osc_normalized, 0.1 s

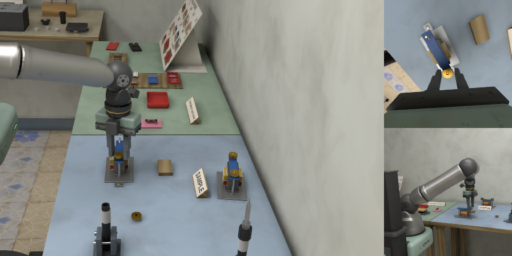R 488 -208 83, 1 0 -100, 92 -39 1, 33. Base. Camera 521 -1329 746, 13 88 -46, 99 -11 6

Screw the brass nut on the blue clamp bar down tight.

[0.000, 0.000, 0.002, 0.002, 0.006, 0.329, 0.41, 0.000, 0.000, 0.000]
